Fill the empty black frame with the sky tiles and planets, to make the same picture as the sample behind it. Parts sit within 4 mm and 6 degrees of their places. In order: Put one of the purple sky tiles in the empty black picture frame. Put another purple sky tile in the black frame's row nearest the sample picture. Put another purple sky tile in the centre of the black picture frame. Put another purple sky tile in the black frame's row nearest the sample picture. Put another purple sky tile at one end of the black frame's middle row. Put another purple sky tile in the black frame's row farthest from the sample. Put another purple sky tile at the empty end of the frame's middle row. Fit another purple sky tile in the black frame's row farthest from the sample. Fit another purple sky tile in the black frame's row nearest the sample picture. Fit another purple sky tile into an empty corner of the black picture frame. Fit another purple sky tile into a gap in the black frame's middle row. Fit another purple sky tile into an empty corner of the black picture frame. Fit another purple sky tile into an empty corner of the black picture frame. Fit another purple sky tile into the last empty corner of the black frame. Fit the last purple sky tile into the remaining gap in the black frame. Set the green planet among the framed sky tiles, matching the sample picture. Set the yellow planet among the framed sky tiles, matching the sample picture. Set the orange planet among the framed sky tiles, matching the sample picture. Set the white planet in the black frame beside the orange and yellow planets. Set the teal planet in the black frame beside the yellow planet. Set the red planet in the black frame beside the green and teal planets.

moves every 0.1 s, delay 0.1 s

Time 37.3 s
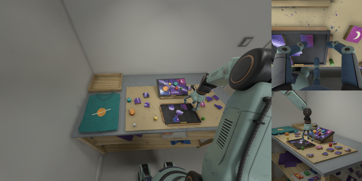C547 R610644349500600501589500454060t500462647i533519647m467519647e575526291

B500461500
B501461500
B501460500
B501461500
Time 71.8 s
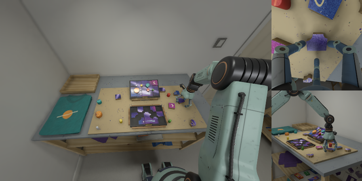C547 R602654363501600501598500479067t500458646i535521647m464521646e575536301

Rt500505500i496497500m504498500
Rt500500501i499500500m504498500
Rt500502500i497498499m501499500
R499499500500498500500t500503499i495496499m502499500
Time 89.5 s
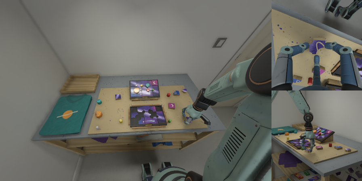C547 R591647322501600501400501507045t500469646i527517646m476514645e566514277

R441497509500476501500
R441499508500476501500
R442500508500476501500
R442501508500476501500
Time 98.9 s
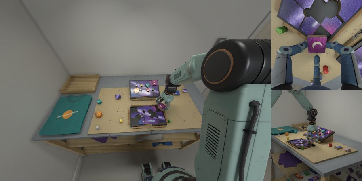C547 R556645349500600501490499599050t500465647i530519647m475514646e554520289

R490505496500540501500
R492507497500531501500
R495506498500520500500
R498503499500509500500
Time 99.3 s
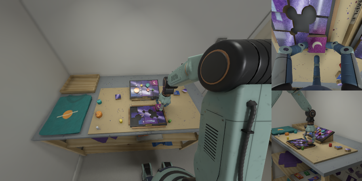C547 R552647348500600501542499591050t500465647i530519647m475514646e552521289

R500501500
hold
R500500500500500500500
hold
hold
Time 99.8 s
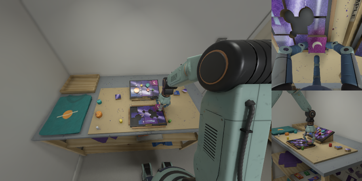C547 R551648348500600501546499589050t500465647i530519647m475514646e552521289

R502502500500499500500
R503505500501497500500
R503506500
R501505500
R499503500
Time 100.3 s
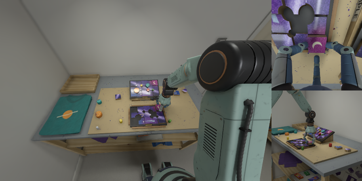C547 R552649348500600502544498590050t500465647i530519647m475514646e552522290

R497502499
R498503499
R499504500
R500503501
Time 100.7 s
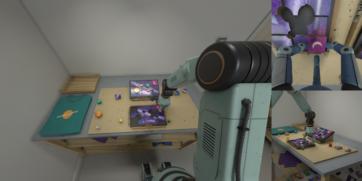C547 R552651348500600502544498590050t500465647i530519647m475514646e552522291

R501501501
hold
hold
hold
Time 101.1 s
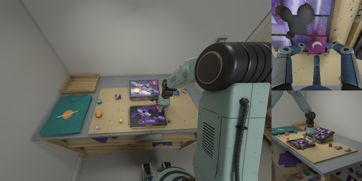C547 R552652348500600502544499590050t500465647i530518647m475514646e552523291

R501501500500501500500
Rt500503499i498496499
R501500500t500501500i499499500
R501500500t500499500i501501500m499501500
Rt500497500i503502500m497502500
Rt500495500i504503500m495503500
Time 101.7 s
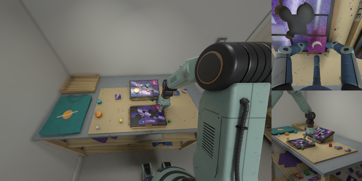C547 R552652348500600502544499590051t500464647i531518647m475514646e552523291

Rt500495500i504502500m491505501
Rt500498500i502501500
Ri501500500
R500499500t500501500
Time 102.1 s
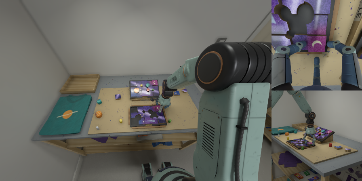C547 R552652348500600502544499590063t500459647i535521647m468519646e552523291

R500495500
R501490501t500499500i501500500m497501500
R507489507500495500500
R514492515499487500500t500496500i503502500m496502500
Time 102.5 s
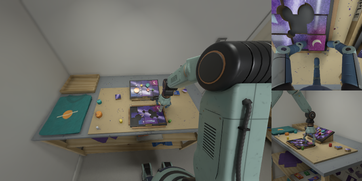C547 R552650348500600502544498590065t500459647i535520647m466520647e552522290

R527496528499476499500t500497500i503502500
R538499539500466499500
R544500544500461500500
R546500547500459500500
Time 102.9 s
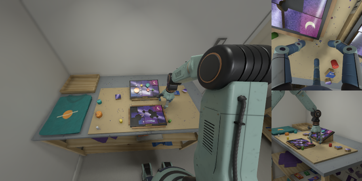C547 R563647359500600501512499599071t500456647i538522647m462521647e557526295

R547500547501458500500
R547501548501457499500
R545501546501459499500
R542501543500462499500
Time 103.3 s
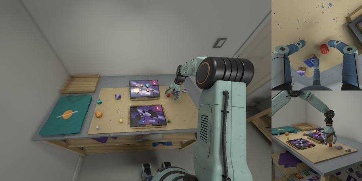C547 R584647379500600500452499588072t500456647i538522647m462522647e567540307

R532501532500471499500
R520501520501481500500
R509500510501491500500
hold
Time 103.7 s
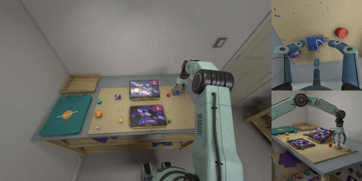C547 R598647393500600500419500559072t500456647i538522647m462522647e574556314

hold
hold
R499505501
R499511502500499500500
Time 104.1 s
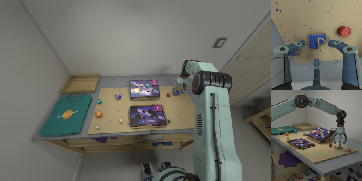C547 R599647394500600500418500557072t500456647i538522647m462522647e575557315

R499513501
R500513500t500501500i499499500m501499500
R500509500t500504499i495497499m505497499
R500505500t500505500i496497500m504498500
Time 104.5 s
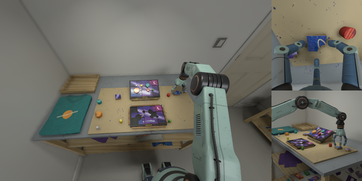C547 R598652394500600500417500556072t500456647i538522647m462522647e575560316

R500502500t500505500i496497500m504498500
Rt500504500i496498500m504498500
Rt500505500i496498500m504498500
Rt500501500i499500500m501500500
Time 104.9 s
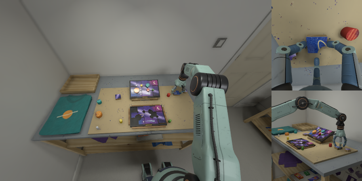C547 R598654394500600500417500556062t500461647i534520646m467519646e575561317

Rt500503499i497497499m503498499
R500499499
R499494491500503500500t500504499i496495499m503498499
R496488482501506500500m502499500
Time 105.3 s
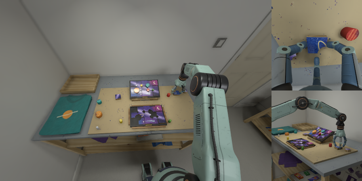C547 R598653394500600500417500556058t500462646i532520646m470517646e575561316

R488481469501511500500
R478479458500516500500
R467484455499519500500
R460492457499520500500
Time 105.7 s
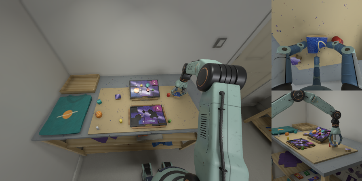C547 R593647382500600502428499569056t500462646i532520646m472516646e571543308

R456497460499520500500
R453499461499521500500
R452500463499520501500
R452500465499520501500
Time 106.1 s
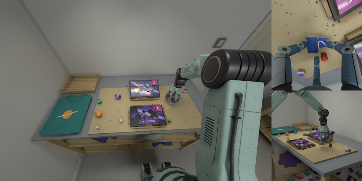C547 R574645364501600501452499588056t500462646i532520646m472516646e561528297

R451500467499520501500
R450500468499520501500
R449499468499520500500
R449499469500520500500
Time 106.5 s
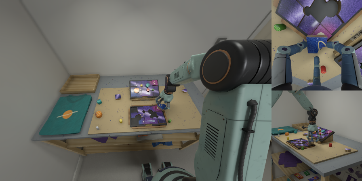C547 R553645349500600501480499598056t500462646i532520646m472516646e552520288

R449500471500520501500
R448500471499520501500
R447500471499521501500
R448500472500520501500
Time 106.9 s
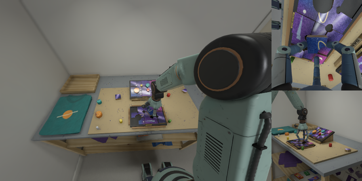C547 R530645336501600501510499599056t500462646i532520646m472516646e544516281

R449500473500519501500
R452501475499518501500
R464502481499514501500
R478502489500509501500
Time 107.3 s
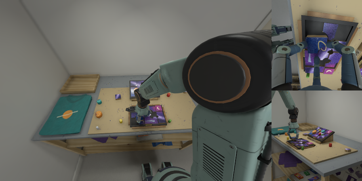C547 R509645324500600501538499592056t500462646i532520646m472516646e536515277

R489501495500505501500i497494499
hold
hold
hold
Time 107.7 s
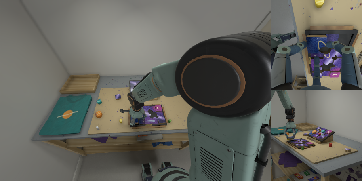C547 R502646321500600501546499589056t500462646i533519646m472516646e533515276

R501507501500499500500
R502513501501499499500
R501512500
R500507500
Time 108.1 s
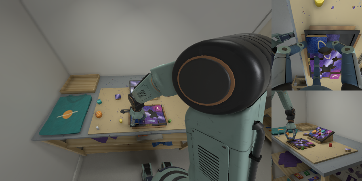C547 R503648321500600501546499589056t500462646i533519646m472516646e532516278

R501503501
R502501501
R501503501
R500505500
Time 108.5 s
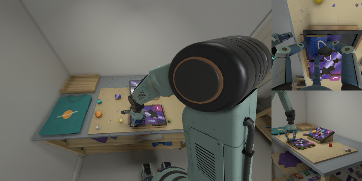C547 R503650322500600502546498589056t500462646i533519646m472516646e532517279

R500504499
R499502499
hold
hold
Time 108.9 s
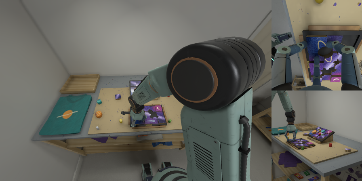C547 R503652321501600502546498589056t500462646i533519646m472516646e531518280

hold
R500500499
Rt500503500i498497500
Rt500501500i499499500
Rt500499500i501500500m499501500
Rt500497500i503501500m497502500
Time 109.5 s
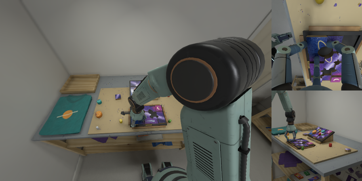C547 R503652321500600502546498589057t500462647i533519647m472516646e531518280

Rt500495500i504502500m496503500
Rm496502500
Rt500498500i501501500m495503501
Rm495502501
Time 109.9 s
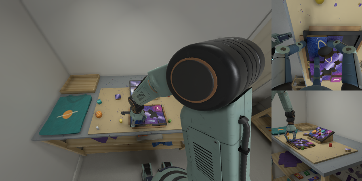C547 R503652321500600502546498589065t500458647i536521647m468519646e531518280

R500499500m496502501
R500495500
R499490501t500499500i501500500m498501500
R495489507
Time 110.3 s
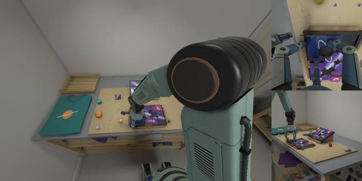C547 R503651321500600502546498589068t500457647i536521647m464521647e531517279

R490491515500499500500m499501500
R482495528500498500500
R474498540500497500500
R470500548500496500500
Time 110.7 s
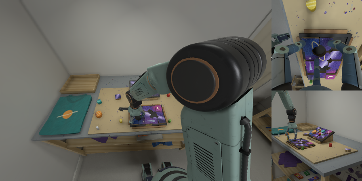C547 R498647328500600502544498590070t500456647i537521647m463521647e530518281

R469501549500497500500
R469501550500497501500
R469500549500496501500
R468500550500496500500
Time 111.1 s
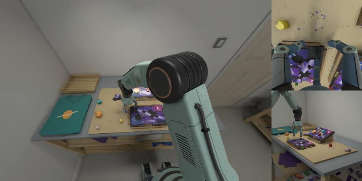C547 R485647349500600501540499592070t500456647i537521647m463522647e522530292

R468500550501496500500
R469500549501497501500
R471500545501497501500
R478501534
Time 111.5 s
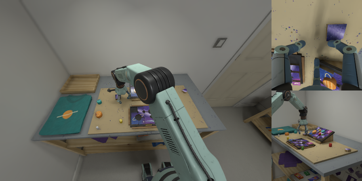C547 R472647370500600500534500594070t500456647i537521647m463522647e514549303

R486501522501498501500
R494499510
hold
hold
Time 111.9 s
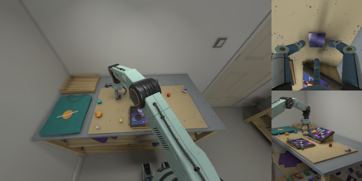C547 R465647380500600500532500595070t500456647i537521647m463522647e510563309

hold
R500506500
R500511500
R500513500500501500500
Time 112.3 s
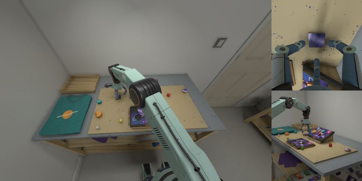C547 R465648381500600501532500595070t500456647i537521647m463522647e510563309

R500512500t500501500i499500500m501499500
R500509500t500504499i495497499m505497499
R500505500t500505500i496498500m504497500
Rt500507500i496498500m504498500
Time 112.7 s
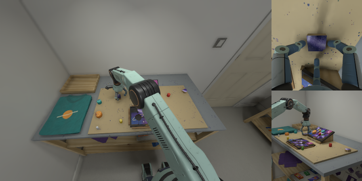C547 R465653381500600501533500595068t500457646i536521647m464521647e509565309

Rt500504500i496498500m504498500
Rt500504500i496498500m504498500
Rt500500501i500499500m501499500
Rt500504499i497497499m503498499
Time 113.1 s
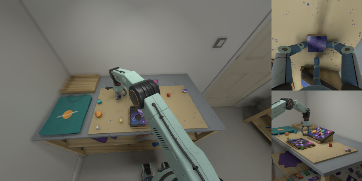C547 R465653381500600501533500595058t500463646i532519647m469518646e509566310

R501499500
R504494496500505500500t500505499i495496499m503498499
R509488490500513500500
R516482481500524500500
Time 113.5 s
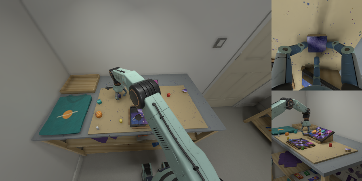C547 R466653380500600501535500594055t500464646i532519646m471516646e510564309

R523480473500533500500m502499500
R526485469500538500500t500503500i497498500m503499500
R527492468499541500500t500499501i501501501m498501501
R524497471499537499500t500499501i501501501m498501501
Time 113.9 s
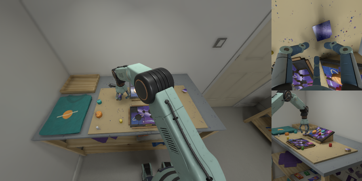C547 R475645370499600502573500569047t500468646i527515646m473515645e516545302

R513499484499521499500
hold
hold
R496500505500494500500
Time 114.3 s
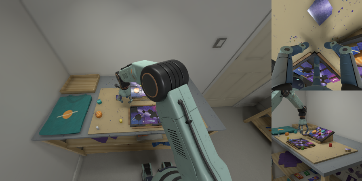C547 R481645362500600501592500540049t500467647i528516647m472516646e520537298

R493500510500487500500t500496500i504502500m496502500
R486500518500477500500
R480501525500468500500t500495500i505503500m495503500
R477503529500464500500t500494500i505503500m495503500
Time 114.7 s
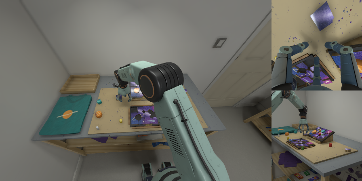C547 R478644366500600501582500557055t500464647i530517647m469517646e518542301

R478506528500465500500i505503500m496503500
R483507521501473500500t500495500i505503500m496503500
R490506513501483500500m497502500
R496503506500492501500
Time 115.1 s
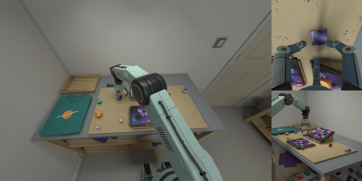C547 R469646377500600500546499589066t500458647i536521647m465521646e512556307

hold
hold
R500500500
R500501500
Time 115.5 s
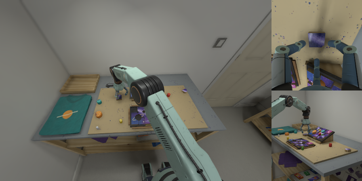C547 R468647379500600500539500592070t500457647i538522647m463522646e511559308

R500505500
R500510500501501499500
R500512500
R500512499500500500500t500501500i499499500m501499500
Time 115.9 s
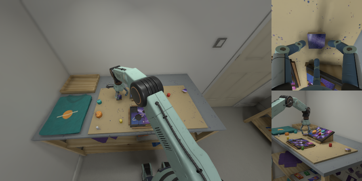C547 R468650379500600501540499592071t500457647i538522647m463522646e511560308

R500509500t500504499i495497499m504497499
R500505501t500505500i496498500m504498500
R500502500t500505500i496498500m504498500
Rt500505500i496498500m503498501
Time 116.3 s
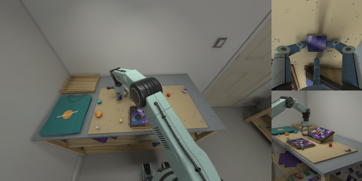C547 R468653379500600501540499592063t500461647i534520646m466520646e511562309

Rt500505500i496498500m503498501
Rt500501500i500500501m504498500
Rt500502500i498498500m502499500
R500499499500501500500t500503499i496496499m503498499
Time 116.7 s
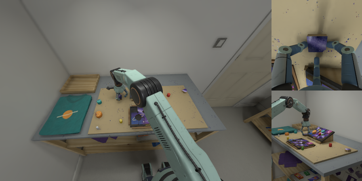C547 R468654379500600501540499592058t500463647i533520647m469518647e511562309

R504494495500507500500i495496498
R510488489500515500500t500505499i494496498m503498499
R519482478500527500500i495496499
R525480469500538500500
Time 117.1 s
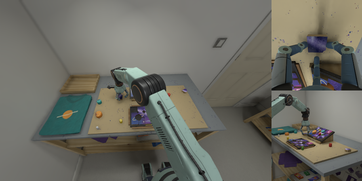C547 R471650375500600501555499584054t500464647i531520646m472516646e512557307

R529485464500545500500i497495499
R531492462500547500500
R531497461499549500500
R531499461499549500500
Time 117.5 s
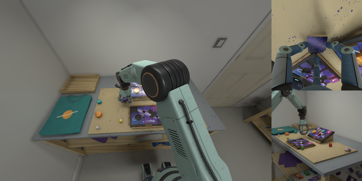C547 R484645360500600502595500531053t500465647i531520647m473516646e520537298

R530501463499547500500
R528501466499543500500
R521501474499532500500
R513502484500520499500
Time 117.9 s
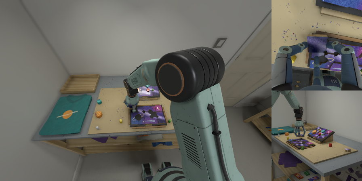C547 R496645344499600501594501466053t500465647i531520647m473516646e528525289

R505502493500510499500
R501501498
R500500500499500500500
Ri497494499
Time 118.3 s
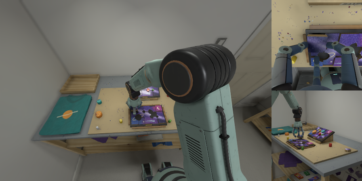C547 R498646341500600501589501454053t500465647i531520647m473516646e530523287

hold
R500501500
R499507500501499499500
R499512500501498499500
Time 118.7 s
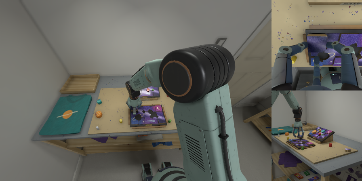C547 R498646341500600501589500454053t500464647i532519647m473516646e529523287

R499511501
R500507500
R501504499
R502502498
